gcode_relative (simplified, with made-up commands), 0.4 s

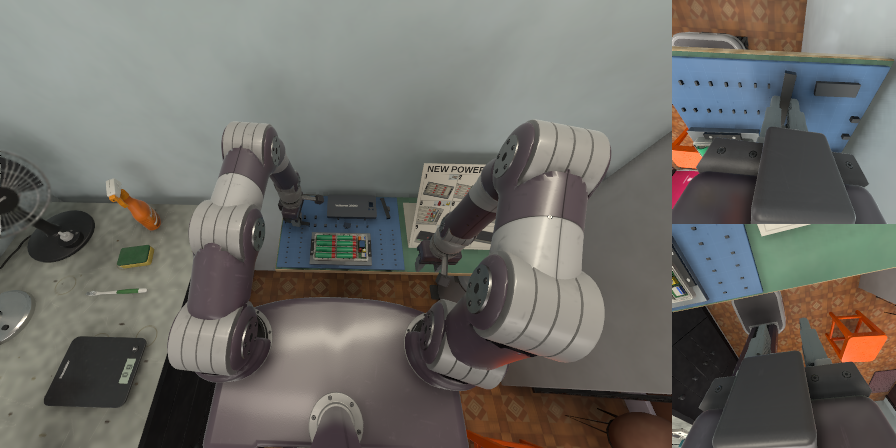R 295 -255 1001, 0 0 -100, 0 -100 0, 44. L 490 156 910, 0 0 -100, 99 -14 0, 13. Base. Camera 10 1 1723, 50 2 -86, 3 -100 0

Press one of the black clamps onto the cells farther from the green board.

T2 G91 G1 X-5.5 Y-6.5 Z21.0 A0.0 B0.0 C-5.5 S6.3
